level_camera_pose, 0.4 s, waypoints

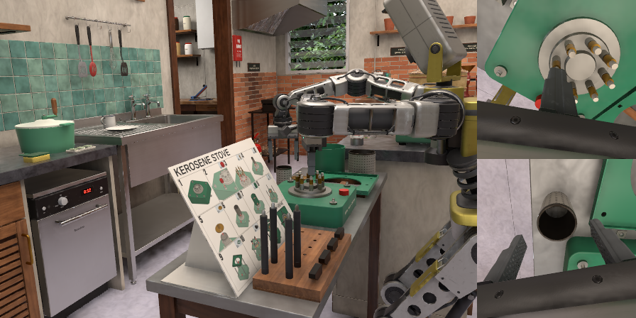R 161 312 1542, 1 100 0, 99 -1 -15, 83. L 217 302 1252, 0 100 0, 2 0 100, 0. Base. Camera 1207, -1 20 98, 100 4 0
R540578636501600500599499485083 L554576563500600500502500600000 B500500500

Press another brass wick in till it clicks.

L560576565
